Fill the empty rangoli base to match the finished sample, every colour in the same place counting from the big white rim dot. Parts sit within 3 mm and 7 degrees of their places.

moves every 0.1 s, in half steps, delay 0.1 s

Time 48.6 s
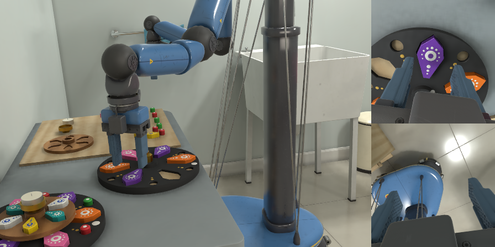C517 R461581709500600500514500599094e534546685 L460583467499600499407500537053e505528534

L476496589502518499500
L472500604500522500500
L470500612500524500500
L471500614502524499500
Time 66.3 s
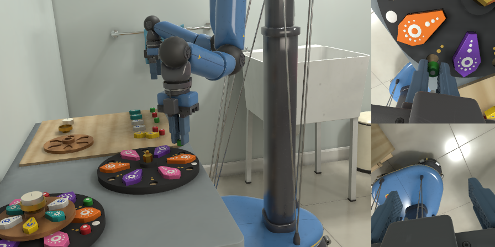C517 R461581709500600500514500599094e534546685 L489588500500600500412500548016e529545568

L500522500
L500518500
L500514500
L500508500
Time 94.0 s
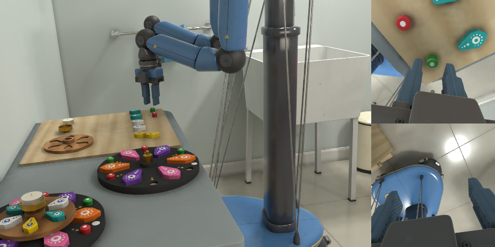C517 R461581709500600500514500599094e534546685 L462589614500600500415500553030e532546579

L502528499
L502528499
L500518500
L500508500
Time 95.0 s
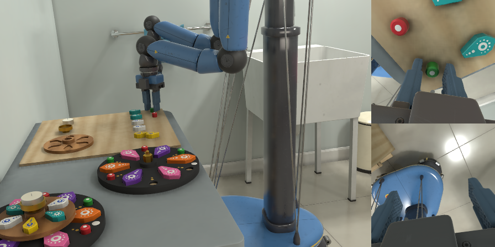C517 R461581709500600500514500599094e534546685 L462594614500600500415500553028e533546579

hold
hold
L500488500
L500470500
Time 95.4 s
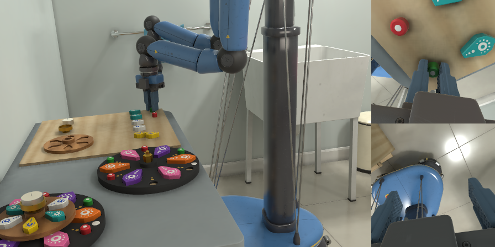C517 R461581709500600500514500599094e534546685 L462594614500600500415500553016e533546579

L500456491
L502450477
L504454454
L507466428
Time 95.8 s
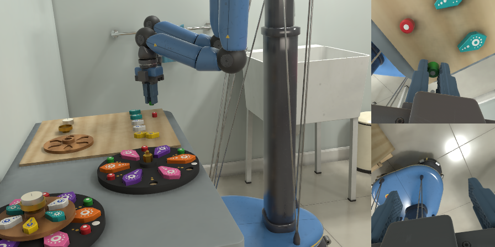C517 R461581709500600500514500599094e534546685 L462584610500600501415500553016e534546578

L509482403
L510494387
L510500378
L509502376
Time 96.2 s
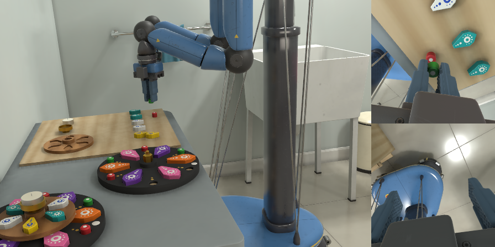C517 R461581709500600500514500599094e534546685 L464581589500600501415500553016e540545577

L509502376
L509500376
L510500373
L510500373
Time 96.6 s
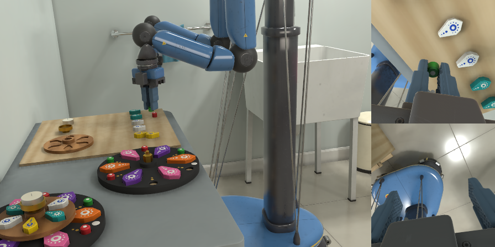C517 R461581709500600500514500599094e534546685 L466581562500600501415499553016e540545579

L511500375
L509500376
L508502374
L510502373
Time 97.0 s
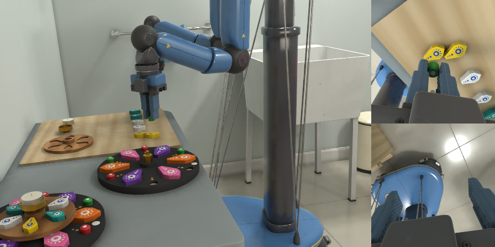C517 R461581709500600500514500599094e534546685 L468581534500600501415499553016e531545575

L511500375
L508500374
L508500374
L508500374
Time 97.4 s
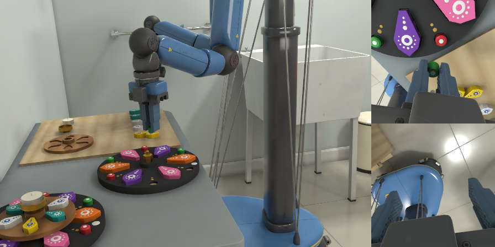C517 R461581709500600500514500599094e534546685 L470581507500600501415500553016e521543561

L509498376
L510498373
L510500378
L507500386
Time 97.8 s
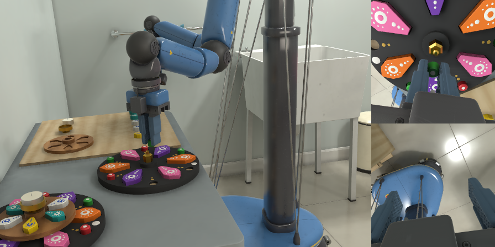C517 R461581709500600500514500599094e534546685 L473581480500600501415500553016e514536543

L506498402
L505498422
L504500443
L502498463
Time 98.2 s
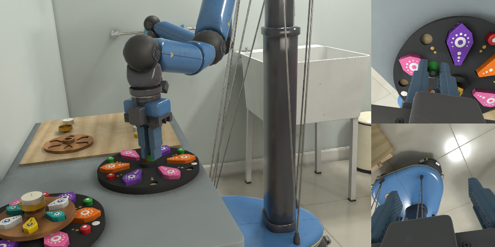C517 R461581709500600500514500599094e534546685 L474581461500600501415500553016e510528530

L500498482
L499500494
hold
hold
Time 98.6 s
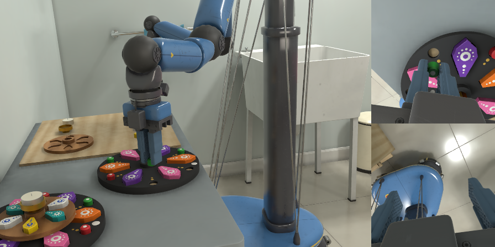C517 R461581709500600500514500599094e534546685 L474581457500600500415500553016e510527528

L500514500
L500532500
L498538501
L498536501
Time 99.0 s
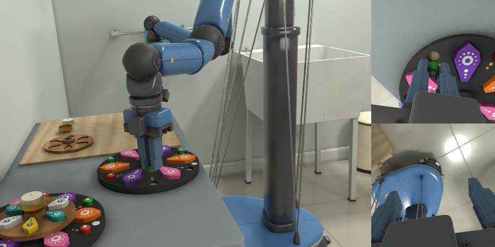C517 R461581709500600500514500599094e534546685 L474587457500600500415500553016e510527528

L501528502
L501522502
L500518500
L500514500
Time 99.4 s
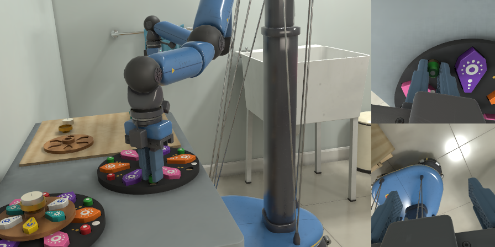C517 R461581709500600500514500599094e534546685 L474592457500600500415500553016e510527528

hold
L500502500
hold
hold
L500500500500502500514
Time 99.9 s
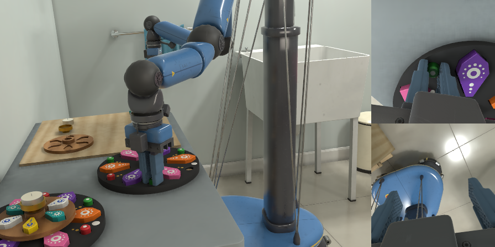C517 R461581709500600500514500599094e534546685 L474593457500600500415500553016e510526528

hold
hold
hold
hold
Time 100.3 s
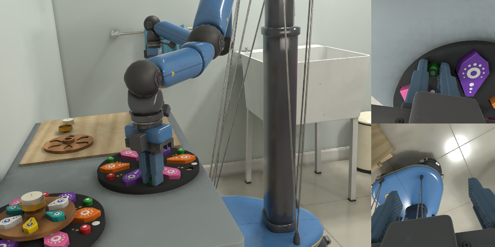C517 R461581709500600500514500599094e534546685 L474593457500600500416500554030e510526528

hold
L502496499
L502482499
L500464504
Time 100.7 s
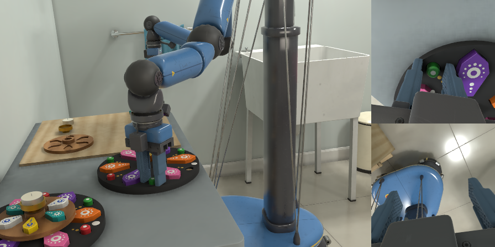C517 R461581709500600500514500599094e534546685 L474592457500600500416500554030e510527528

L499452516
L498452532
L496470560
L495490582
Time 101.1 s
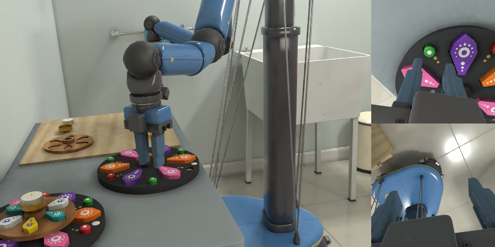C517 R461581709500600500514500599094e534546685 L473583464500600500416500554030e512531534

L495500605
L492502617
L492502622
L493500623
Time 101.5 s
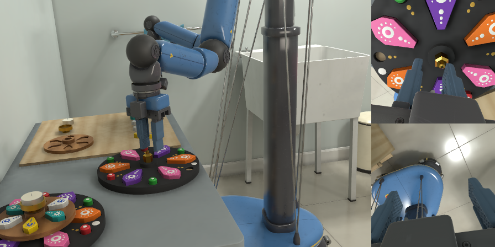C517 R461581709500600500514500599094e534546685 L472583488500600499416500554030e517540552

L493502623
L492502622
L492502622
L493502623
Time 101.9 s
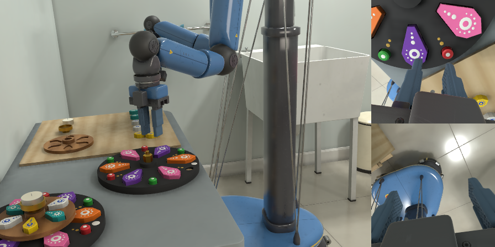C517 R461581709500600500514500599094e534546685 L470583515500600499416501554030e526545569

L493502623
L492500622
L492500622
L494502621
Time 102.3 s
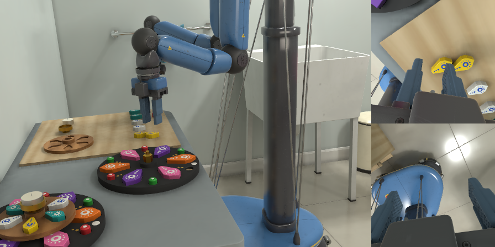C517 R461581709500600500514500599094e534546685 L469583542500600499416501554030e536546578

L492502622503498501500
L492502622
L493502623
L492502622
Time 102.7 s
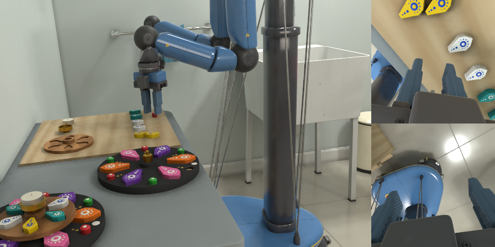C517 R461581709500600500514500599094e534546685 L467583568500600499415501553030e543545579

L493504614
L493508605
L493518588
L495526567
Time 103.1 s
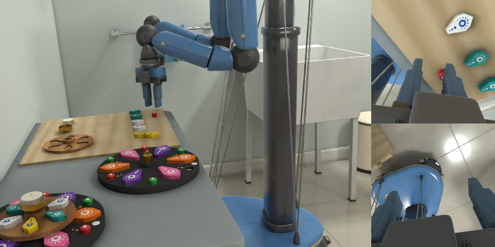C517 R461581709500600500514500599094e534546685 L466585590500600499415500553030e542545576

L498524546
L498518528
L497510512
hold
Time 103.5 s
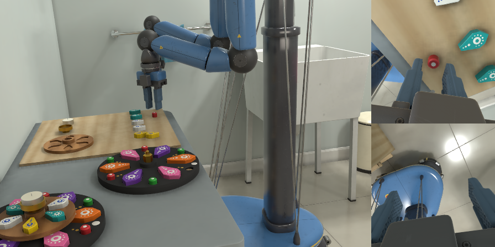C517 R461581709500600500514500599094e534546685 L465589597500600500415500553030e541545576

L500500500500500500500
hold
L501502502
L500514500
L499526498
L501526497
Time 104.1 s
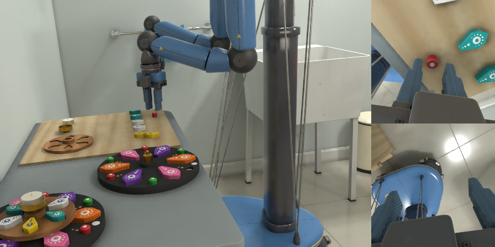C517 R461581709500600500514500599094e534546685 L465591597500600500415500553030e541545576

L500518500
hold
L500502500
hold
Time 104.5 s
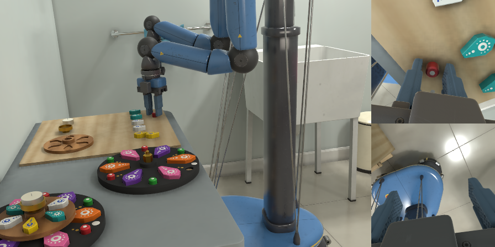C517 R461581709500600500514500599094e534546685 L465594597500600500415500553030e541545576

hold
L500500500500500500479
hold
hold
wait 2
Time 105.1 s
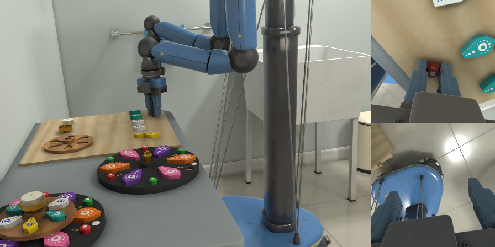C517 R461581709500600500514500599094e534546685 L465594597500600500415500553017e542545576

hold
L500496500
L500480500
L501462497
L504450485
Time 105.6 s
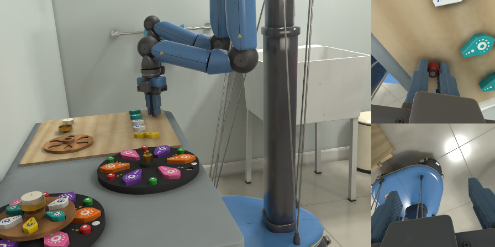C517 R461581709500600500514500599094e534546685 L465591597500600500415500553016e541545576

L507448468
L515460444
L521476419500502500500
L525490399
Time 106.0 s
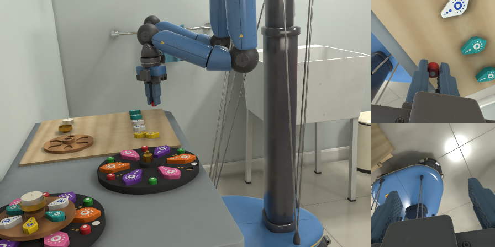C517 R461581709500600500514500599094e534546685 L467582588500600501416500554016e544545577

L526498388
L528500382497502499500
L528500382
L528502382
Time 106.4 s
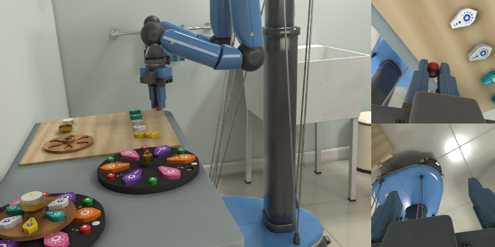C517 R461581709500600500514500599094e534546685 L473581563500600501416499555016e547545581

L528502382
L530500381497502499500
L529500380
L527500381497502499500
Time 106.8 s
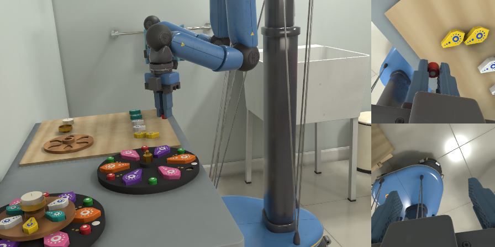C517 R461581709500600500514500599094e534546685 L479581538499600501417499556016e540545582

L527500381
L530502381497502499500
L530500381
L527500381
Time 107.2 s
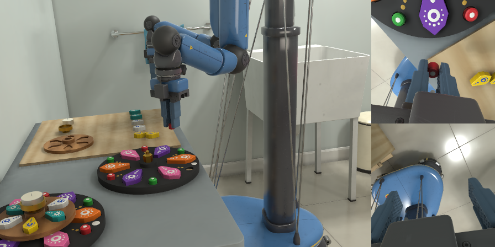C517 R461581709500600500514500599094e534546685 L485581512499600501418499557016e531545571

L527500381497502499500
L526500388
L524500397
L519500415
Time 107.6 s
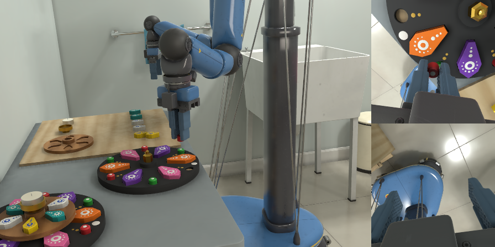C517 R461581709500600500514500599094e534546685 L491581488500600501418499557016e525542555

L515498435499502498500
L510498457
L506498475
L502500490
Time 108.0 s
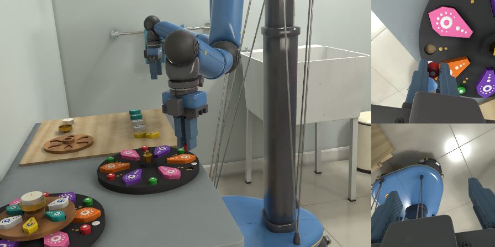C517 R461581709500600500514500599094e534546685 L494581475500600501419500558016e523539547

hold
L500500500
hold
L500502500
L500516500
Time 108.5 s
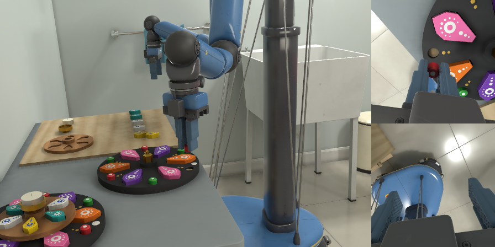C517 R461581709500600500514500599094e534546685 L494581474500600500419500558016e523539547

L500530500
L500536500
L500536500
L500530500
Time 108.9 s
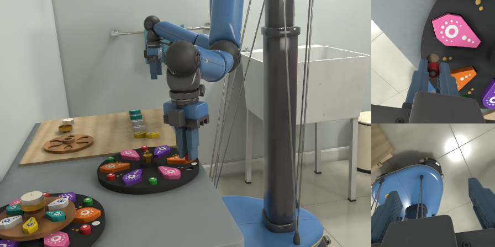C517 R461581709500600500514500599094e534546685 L494589474500600500419500558016e523540548

L500524500
L500518500
L500514500
L500508500
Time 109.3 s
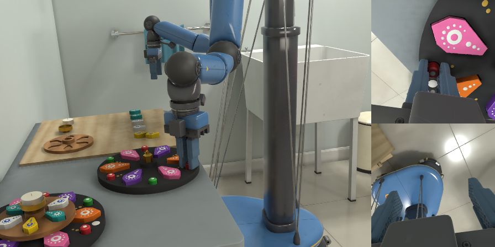C517 R461581709500600500514500599094e534546685 L494593474500600500419500558016e523540548

hold
hold
L501500502500500500526
hold
L500500500
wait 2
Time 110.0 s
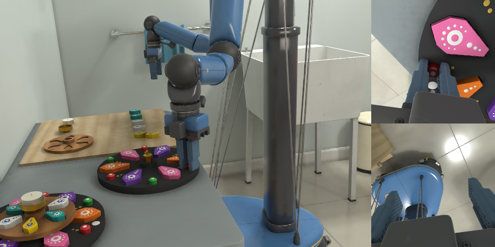C517 R461581709500600500514500599094e534546685 L494594474500600500419500558022e523540548

hold
hold
hold
L500496500
L500482500
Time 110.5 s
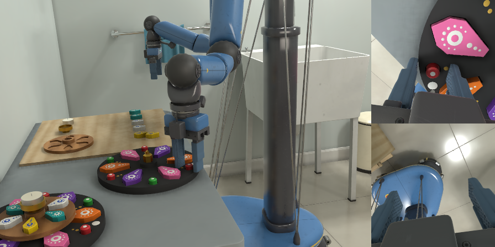C517 R461581709500600500514500599094e534546685 L494594474500600500419500558042e523540548

L498464501
L488452508
L474452519
L454470533
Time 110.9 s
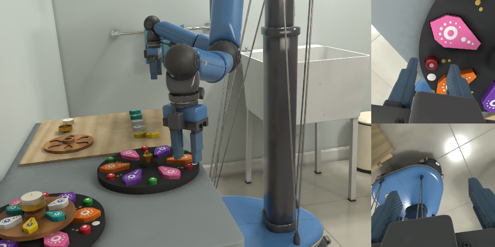C517 R461581709500600500514500599094e534546685 L492585475500600500419500558042e522540548

L437490544
L420498554
L410498561500502500500
L407500565
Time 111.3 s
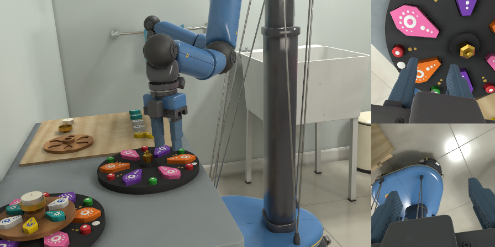C517 R461581709500600500514500599094e534546685 L477583486501600500419501558042e518540552

L407500565
L404500564501502502500
L404500564
L405500566
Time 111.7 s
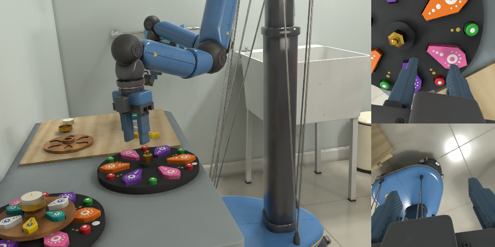C517 R461581709500600500514500599094e534546685 L456583500501600500420501559042e511539555

L406498563
L406498563501502502500
L405500566
L405500566
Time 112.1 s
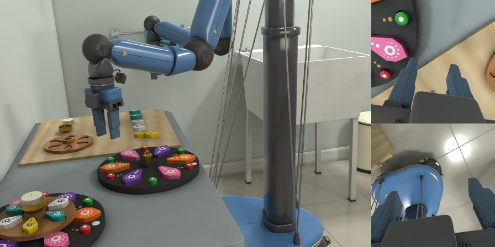C517 R461581709500600500514500599094e534546685 L436583514501600500420501560042e501536557

L409500564
L411502560501502502500
L420506554
L435516545
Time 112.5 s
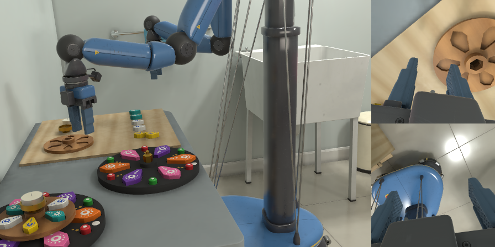C517 R461581709500600500514500599094e534546685 L416584528500600500420500561042e488530559

L450524535
L467522523
L481516511
L491508504
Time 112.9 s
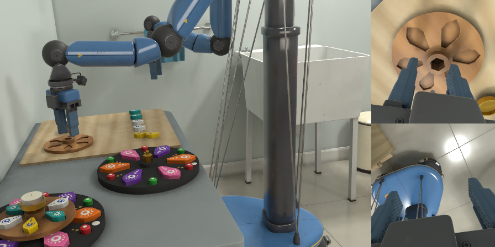C517 R461581709500600500514500599094e534546685 L406588535500600500421500561042e481526560

hold
hold
L500500500500502500506
hold
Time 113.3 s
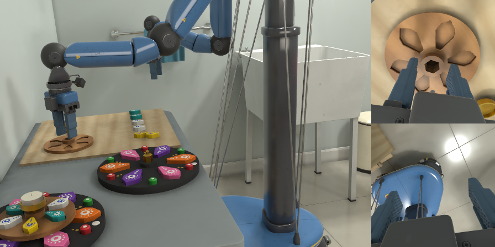C517 R461581709500600500514500599094e534546685 L405589535500600500421500561042e481526560

hold
hold
hold
hold
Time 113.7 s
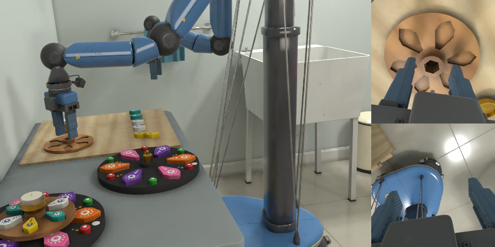C517 R461581709500600500514500599094e534546685 L405589535500600500421500561048e481526560

L503502501
L503510501
L503518501
L501520502
L500516500
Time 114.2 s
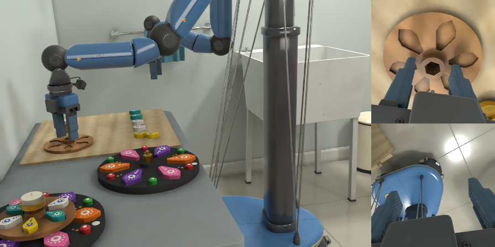C517 R461581709500600500514500599094e534546685 L406592535500600500421500561048e481526560

L500508500
hold
hold
L500500500500500500478
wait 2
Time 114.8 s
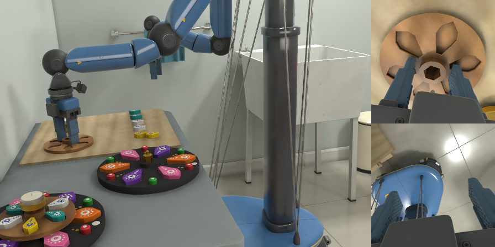C517 R461581709500600500514500599094e534546685 L406594535500600500421500561048e481526560

hold
hold
hold
L500496500
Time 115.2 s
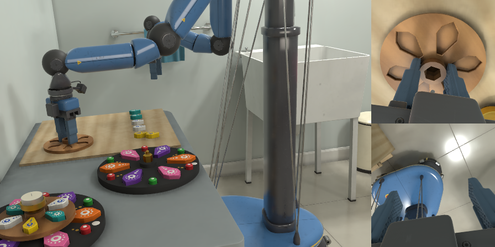C517 R461581709500600500514500599094e534546685 L405594535500600500421500561035e481525560

L500478500
L504460498
L514450491
L526450481
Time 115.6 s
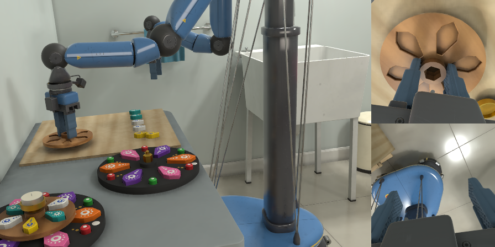C517 R461581709500600500514500599094e534546685 L407586535500600500421500561035e483527560

L543460464
L560474449
L575488439500502500500
L585496432
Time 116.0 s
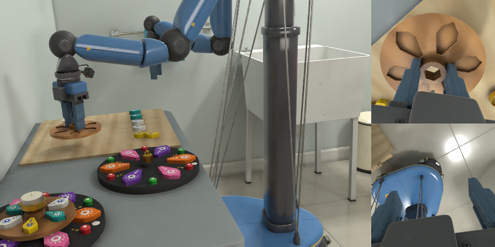C517 R461581709500600500514500599094e534546685 L419580524499600500421499562035e491532557

L590500428499502498500
L589500426
L590500428
L590500428
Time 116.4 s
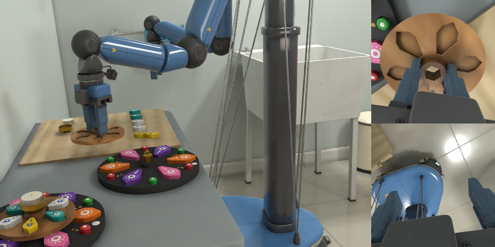C517 R461581709500600500514500599094e534546685 L438580508500600500422500563035e503536554

L588500429499502498500
L588500429
L582498431
L575498439500500500500
